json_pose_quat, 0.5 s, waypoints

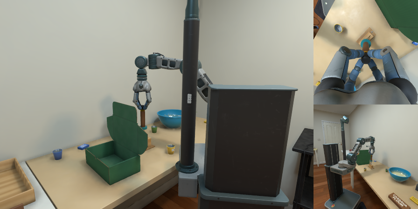R 332 421 270, 0 0 -100, 59 81 0, 20, tips 0 -19 156, 20 0 156, 0 20 157, -19 0 157. Base. Camera -740 189 504, 97 13 -20, 13 -99 0
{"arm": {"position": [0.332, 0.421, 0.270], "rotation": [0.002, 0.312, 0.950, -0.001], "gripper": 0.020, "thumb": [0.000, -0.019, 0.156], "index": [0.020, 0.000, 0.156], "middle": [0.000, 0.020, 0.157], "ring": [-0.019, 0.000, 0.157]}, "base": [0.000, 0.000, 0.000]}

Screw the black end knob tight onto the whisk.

{"arm": {"position": [0.331, 0.423, 0.272], "rotation": [0.007, 0.763, 0.647, -0.001], "gripper": 0.005, "thumb": [0.000, -0.008, 0.151], "index": [0.002, 0.000, 0.147], "middle": [0.000, 0.000, 0.146], "ring": [0.000, 0.000, 0.146]}}
